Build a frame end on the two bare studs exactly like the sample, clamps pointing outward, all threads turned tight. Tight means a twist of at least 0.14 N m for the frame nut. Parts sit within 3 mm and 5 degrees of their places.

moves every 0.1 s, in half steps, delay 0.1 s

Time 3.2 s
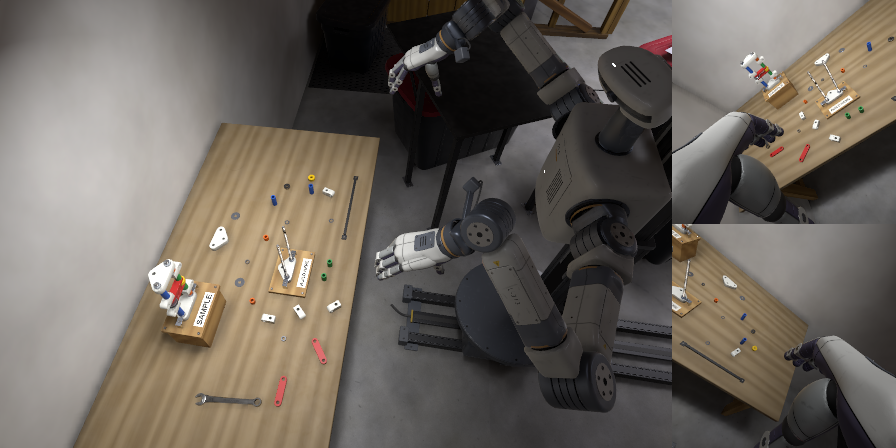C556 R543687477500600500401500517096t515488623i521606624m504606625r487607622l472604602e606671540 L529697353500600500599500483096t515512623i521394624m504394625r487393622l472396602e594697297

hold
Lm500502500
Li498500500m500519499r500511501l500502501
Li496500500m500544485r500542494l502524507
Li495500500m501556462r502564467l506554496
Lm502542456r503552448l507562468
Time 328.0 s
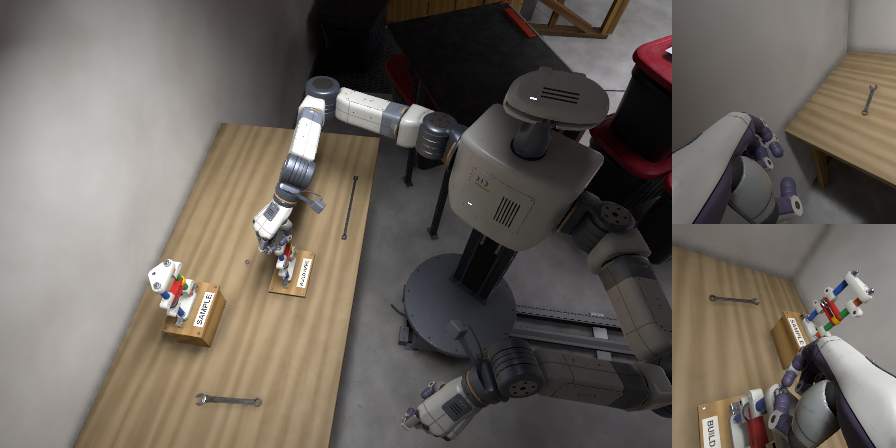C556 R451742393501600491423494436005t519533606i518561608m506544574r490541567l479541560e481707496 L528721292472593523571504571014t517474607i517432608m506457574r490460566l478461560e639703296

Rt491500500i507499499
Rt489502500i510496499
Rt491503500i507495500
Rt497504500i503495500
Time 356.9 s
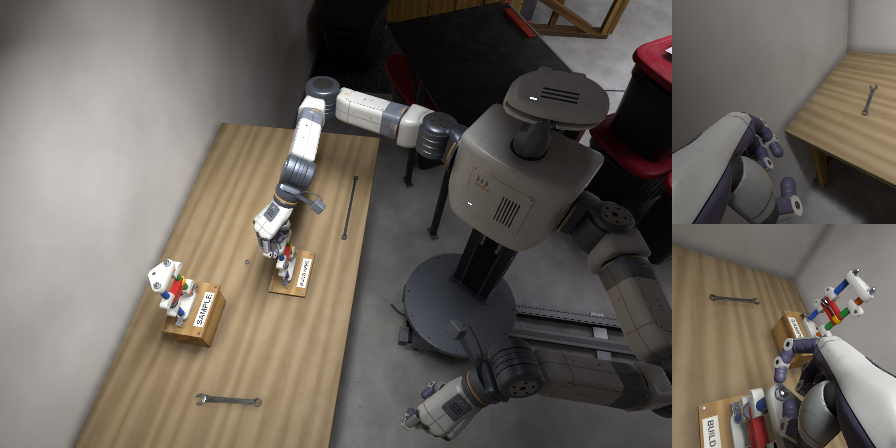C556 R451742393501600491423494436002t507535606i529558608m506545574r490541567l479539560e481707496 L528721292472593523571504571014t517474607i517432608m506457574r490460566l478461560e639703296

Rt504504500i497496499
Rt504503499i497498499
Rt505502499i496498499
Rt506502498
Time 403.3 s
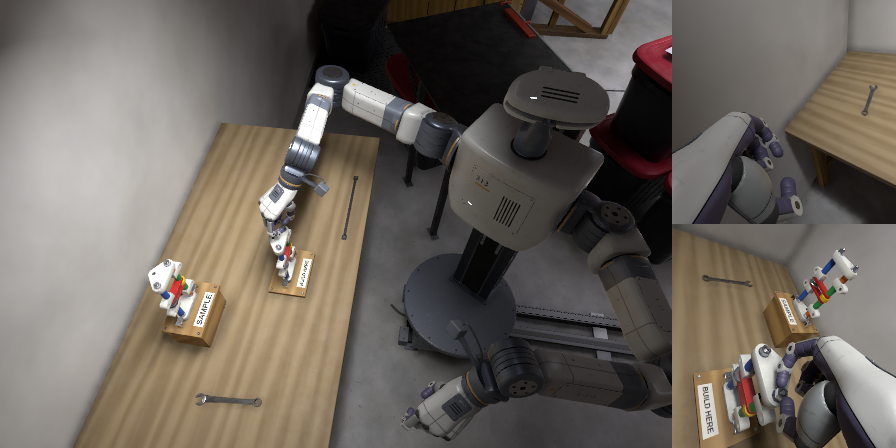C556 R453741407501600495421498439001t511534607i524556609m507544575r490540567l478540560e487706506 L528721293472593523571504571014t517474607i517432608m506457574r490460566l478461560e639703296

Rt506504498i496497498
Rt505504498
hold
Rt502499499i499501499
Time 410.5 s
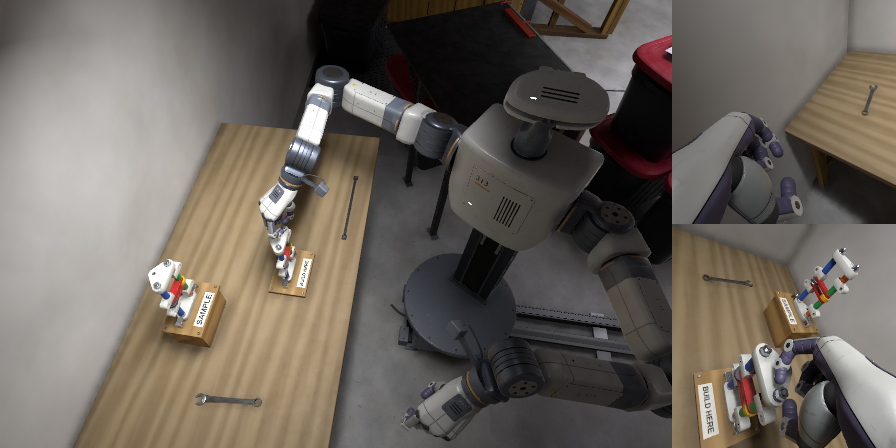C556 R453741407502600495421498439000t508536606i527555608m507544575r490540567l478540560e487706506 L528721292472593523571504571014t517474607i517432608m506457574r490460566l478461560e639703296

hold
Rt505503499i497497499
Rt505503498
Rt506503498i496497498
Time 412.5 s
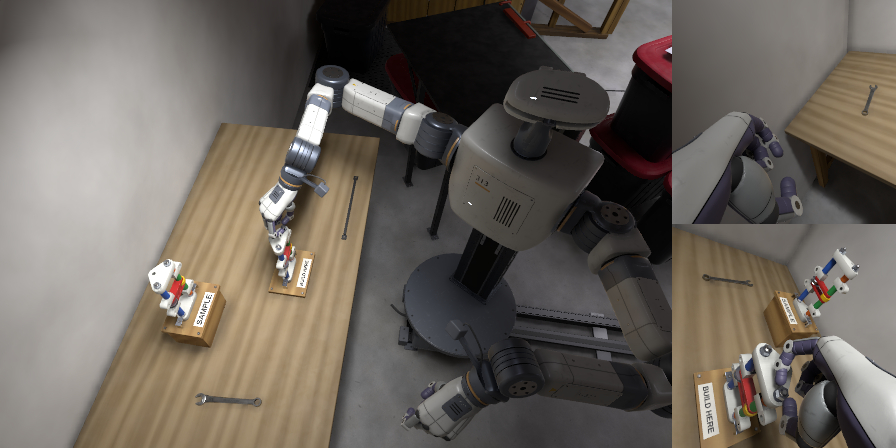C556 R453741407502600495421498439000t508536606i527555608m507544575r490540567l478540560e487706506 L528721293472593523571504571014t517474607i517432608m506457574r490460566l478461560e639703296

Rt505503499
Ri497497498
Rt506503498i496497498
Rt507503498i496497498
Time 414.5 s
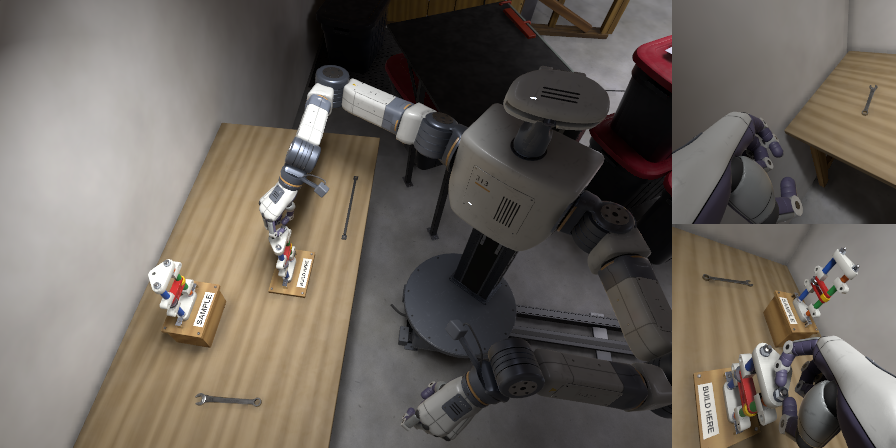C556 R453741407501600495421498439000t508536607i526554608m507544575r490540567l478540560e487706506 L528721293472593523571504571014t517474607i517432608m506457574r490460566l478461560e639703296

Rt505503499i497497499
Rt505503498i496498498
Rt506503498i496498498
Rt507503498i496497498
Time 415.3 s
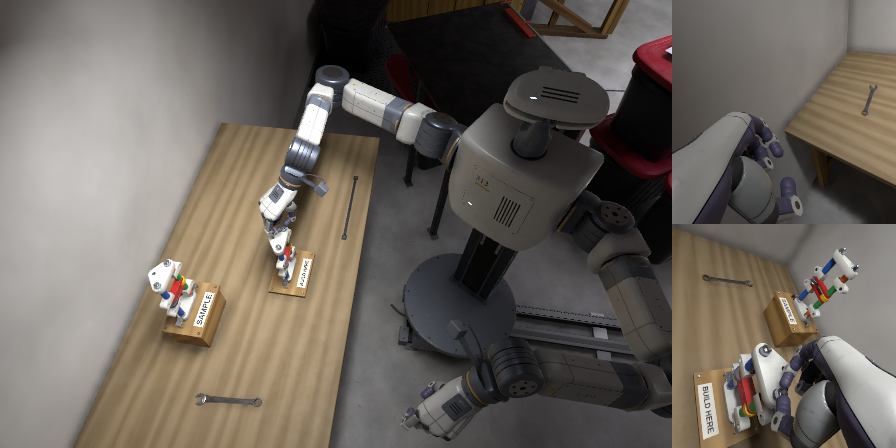C556 R453741407502600495421498439002t517534607i519557609m507544575r490540567l478540560e487706506 L528721293472593523571504571014t517474607i517432608m506457574r490460566l478461560e639703296

Rt502498499i499503499
Rt501497499i499505499
Rt499498500i502504500
Rt494500500i506501500
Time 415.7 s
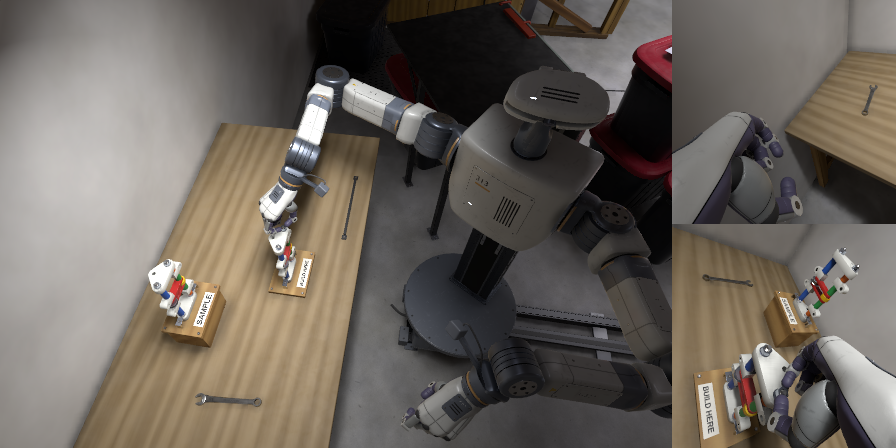C556 R453741407502600495421498439006t519532606i518561608m507544575r490540567l478540560e487706506 L528721292472593523571504571014t517474607i517432608m506457574r490460566l478461560e639703296

Rt490501500i509498500
Rt490502500i508496500
Rt494503500i504496500
Rt500504500i500495499
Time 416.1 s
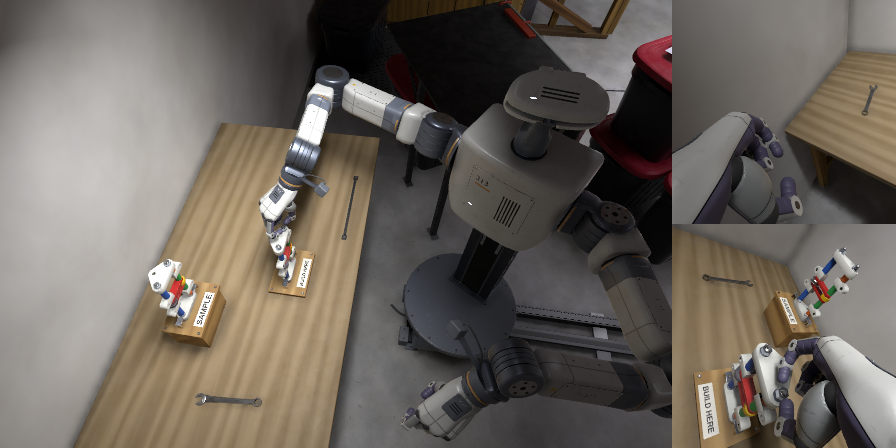C556 R453741407502600495421498439004t509533606i528559609m507544575r490540567l478540560e487706506 L528721292472593523571504571014t517474607i517432608m506457574r490460566l478461560e639703296

Rt504506500i497494499
Rt504506499i496494498
Rt504504499i497496499
Rt505503499i497497499
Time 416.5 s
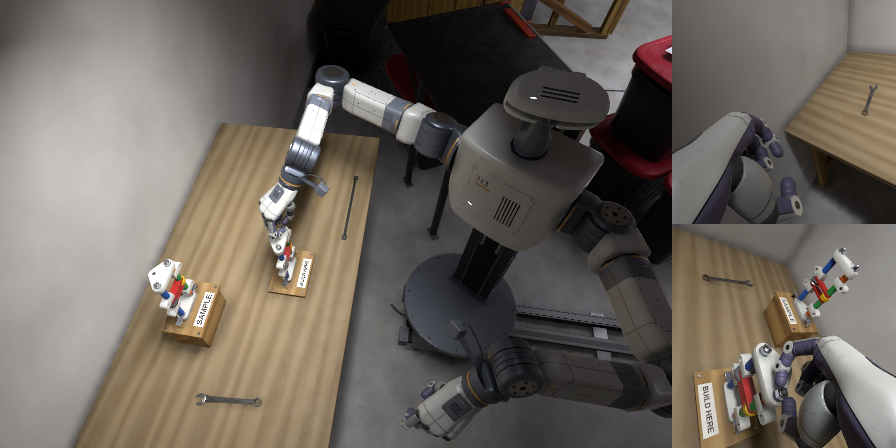C556 R453741407501600495421498439000t509536607i526555609m507544575r490540567l478540560e487706506 L528721293472593523571504571014t517474607i517432608m506457574r490460566l478461560e639703296

Ri497497498
Rt506503498i496497498
Rt506503498i496497498
Rt506503498i496497498
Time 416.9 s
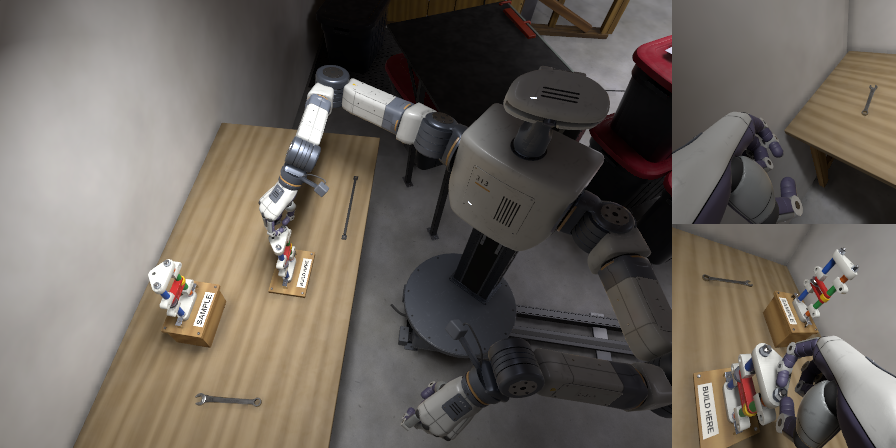C556 R453741407501600495421498439001t512535607i524556609m507544575r490540567l478540560e487706506 L528721293472593523571504571014t517474607i517432608m506457574r490460566l478461560e639703296

Rt506504498i497497498
Ri498497498
Rt504504498
Rt502499499i499502499
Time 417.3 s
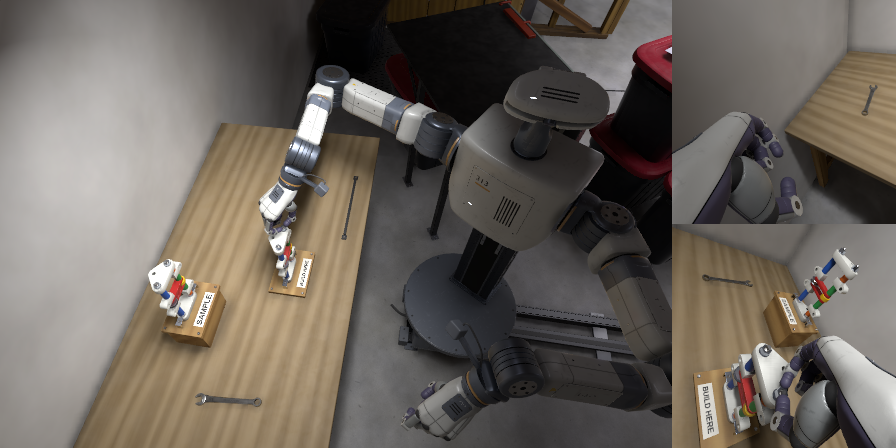C556 R453741407502600495421498439002t517534607i519557609m507544575r490540567l478540560e487706506 L528721293472593523571504571014t517474607i517432608m506457574r490460566l478461560e639703296

Rt502497499i499505499
Rt500497500i500504500
Rt496498500i504503500
Rt491501500i508499500
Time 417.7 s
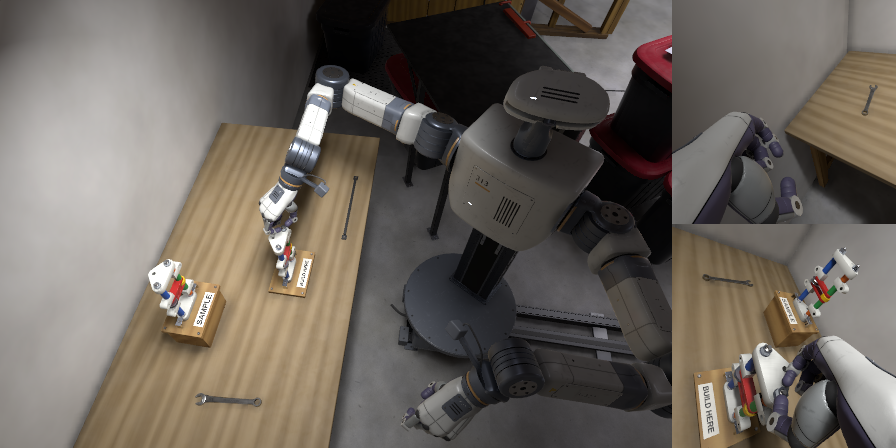C556 R453741407502600495421498439006t519532606i518561608m507544575r490540567l478540560e487706506 L528721292472593523571504571014t517474607i517432608m506457574r490460566l478461560e639703296

Rt489502500i509497500
Rt492503500i506496500
Rt497503500i501495500
Rt503505500i498494499
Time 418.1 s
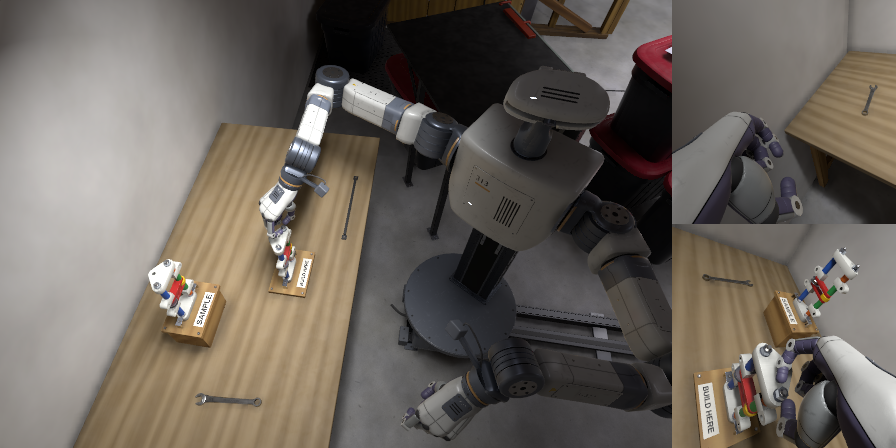C556 R453741407502600495421498439003t508534606i528558609m507544575r490540567l478540560e487706506 L528721292472593523571504571014t517474607i517432608m506457574r490460566l478461560e639703296

Rt504506499i496493498
Rt504504500i497496499
Rt504504499
Rt505503498i497497498
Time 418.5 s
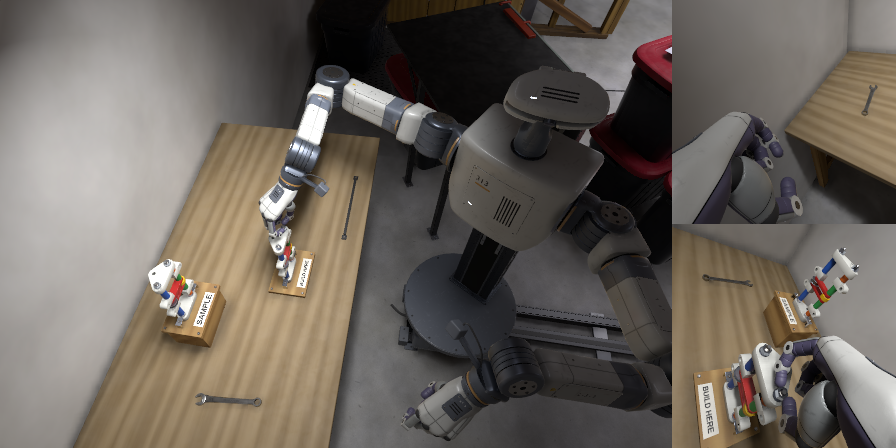C556 R453741407501600495421498439000t509536607i526555609m507544575r490540567l478540560e487706506 L528721293472593523571504571014t517474607i517432608m506457574r490460566l478461560e639703296

Rt506503498i496497498
Rt507503498i496497498
Rt507503498i496497498
Rt506504498i497497498
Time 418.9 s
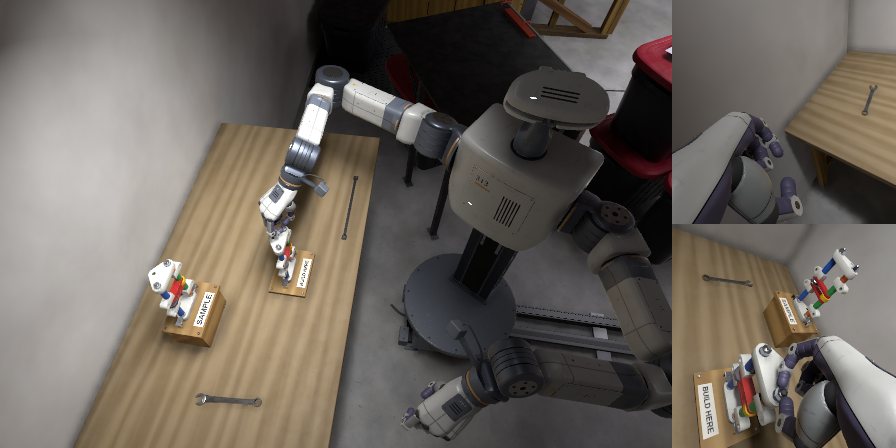C556 R453741407501600495421498439001t513534607i523556609m507544575r490540567l478540560e487706506 L528721293472593523571504571014t517474607i517432608m506457574r490460566l478461560e639703296

Rt505504498i497497498
Rt504504498
Rt502499499i498501499
Rt502498499i499504499
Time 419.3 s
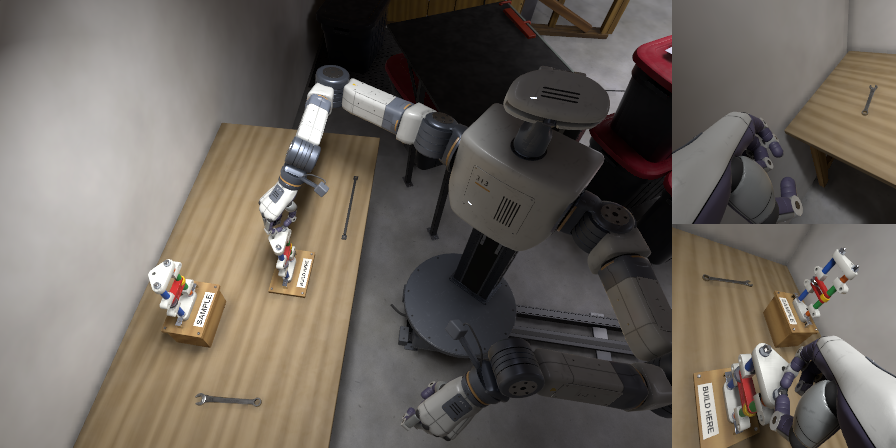C556 R453741407502600495421498439002t518534607i519557609m507544575r490540567l478540560e487706506 L528721293472593523571504571014t517474607i517432608m506457574r490460566l478461560e639703296

Rt501497499i500505499
Rt498498500i503504500
Rt493500500i507500500
Rt489502501i509497500
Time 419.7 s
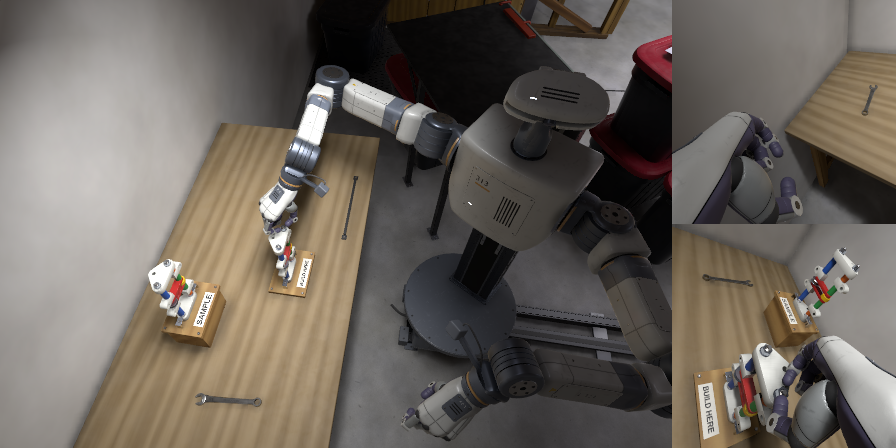C556 R453741407502600495421498439006t519531606i519562608m507544575r490540567l478540560e487706506 L528721292472593523571504571014t517474607i517432608m506457574r490460566l478461560e639703296

Rt490502501i507496500
Rt495503500i503496500
Rt501504499i499494499
Rt504506499i497493499
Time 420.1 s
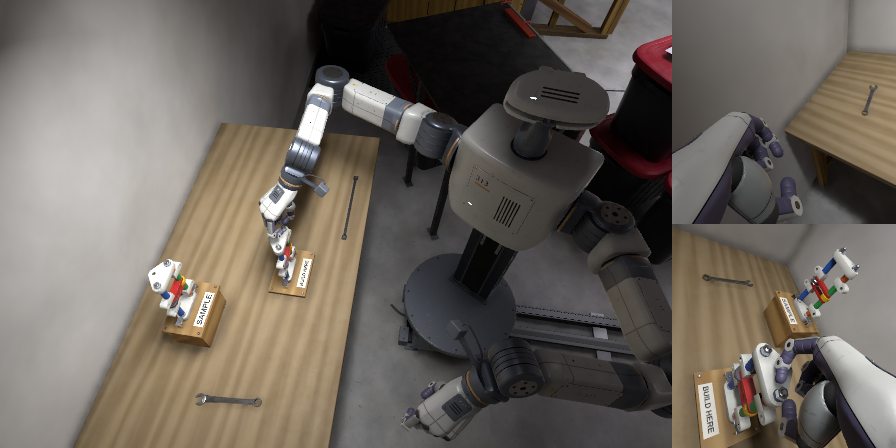C556 R453741407502600495421498439003t507533607i528558609m507544575r490540567l478540560e487706506 L528721292472593523571504571014t517474607i517432608m506457574r490460566l478461560e639703296

Rt505505500i497495499
Ri497497499
Rt505503499
Rt505503498i496497498
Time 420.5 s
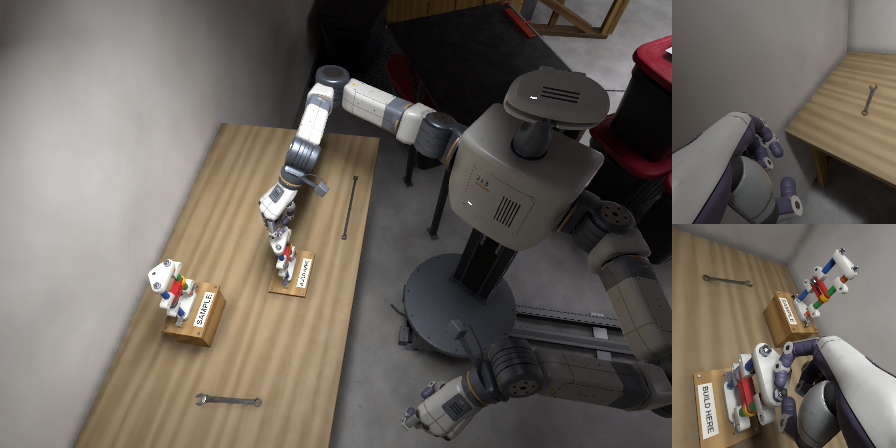C556 R453741407501600495421498439000t510536607i526555609m507544575r490540567l478540560e487706506 L528721293472593523571504571014t517474607i517432608m506457574r490460566l478461560e639703296

Rt506503498i496497498
Rt506503498i496498498
Rt506503498i496497498
Rt506504498
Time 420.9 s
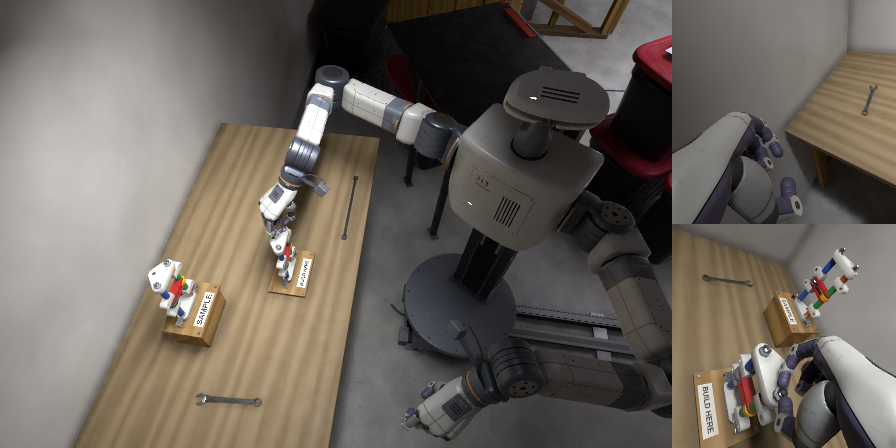C556 R453741407501600495421498439001t513534607i522556610m507544575r490540567l478540560e487706506 L528721293472593523571504571014t517474607i517432608m506457574r490460566l478461560e639703296

Ri498497498
Rt503499499i499500499
Ri499503499
Rt502497499i499505499
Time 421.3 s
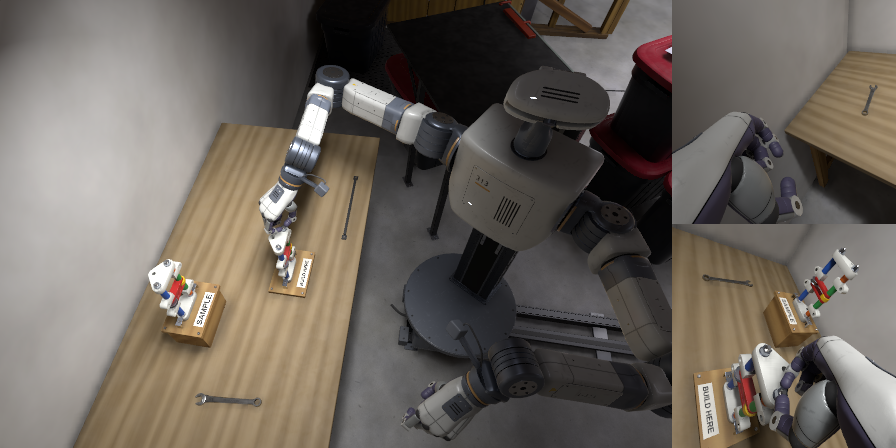C556 R453741407502600495421498439002t518534606i519557609m507544575r490540567l478540560e487706506 L528721293472593523571504571014t517474607i517432608m506457574r490460566l478461560e639703296

R500502500t499498500i501504500
Rt495499500i505502500
Rt491501500i509498500
Rt490502500i509496500
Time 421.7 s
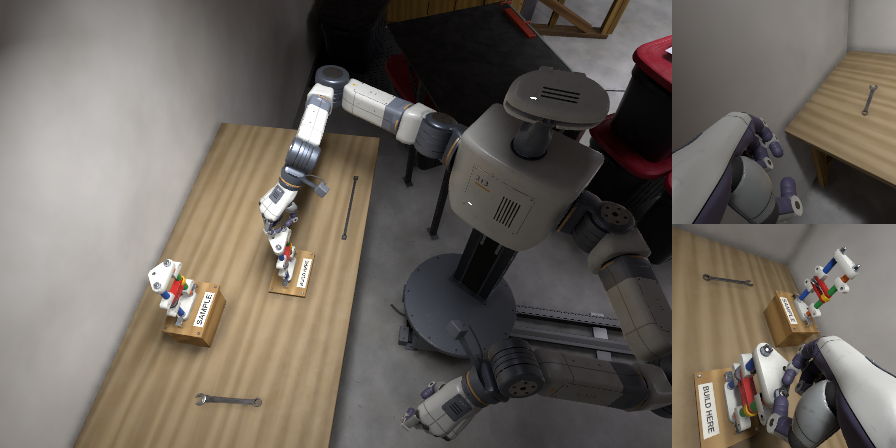C556 R453742407502600495421498439006t516532606i521562609m507544575r490540567l478540560e487706506 L528721292472593523571504571014t517474607i517432608m506457574r490460566l478461560e639703296

Rt493502501i505496500
Rt498504500i500495499
Rt502505500i497494499
Rt504506499i496494499
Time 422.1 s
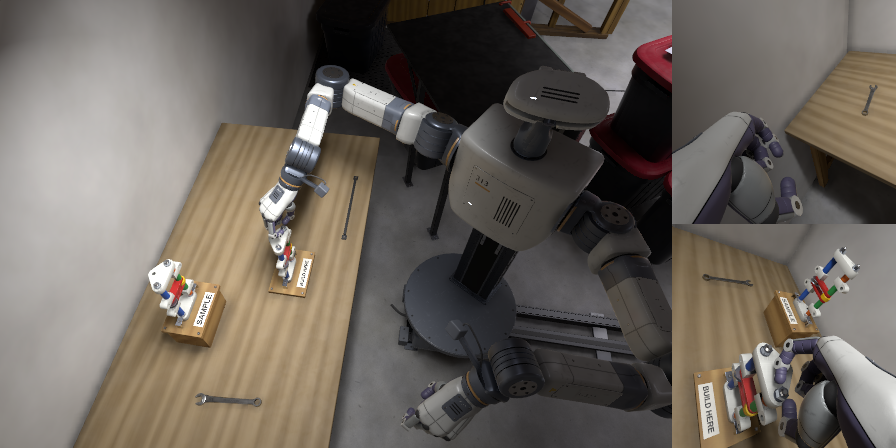C556 R453742407502600495421498439000t508535606i527556608m507544575r490540567l478540560e487706506 L528721292472593523571504571014t517474607i517432608m506457574r490460566l478461560e639703296

Rt504504499
hold
Rt505503498i497497498
Rt506503498i496497498
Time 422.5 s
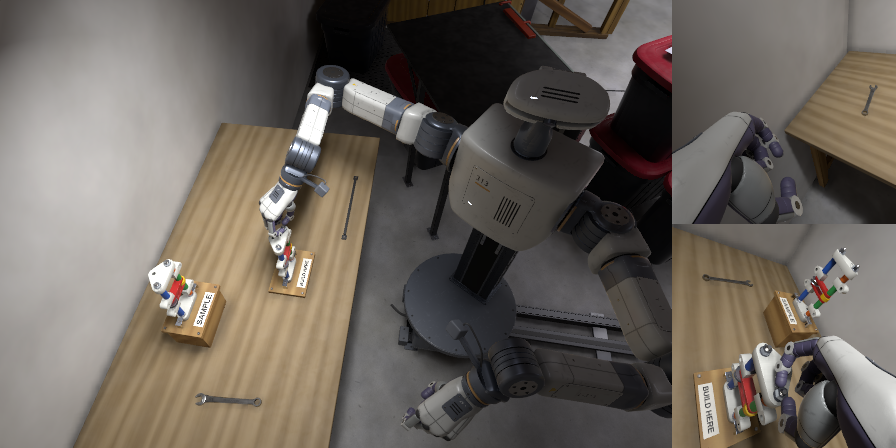C556 R453741407501600495421498439000t509535607i526555609m507544575r490540567l478540560e487706506 L528721293472593523571504571014t517474607i517432608m506457574r490460566l478461560e639703296

Rt507503498i496498498
Rt506503498i496497498
Rt506504498i497497498
Ri497497498
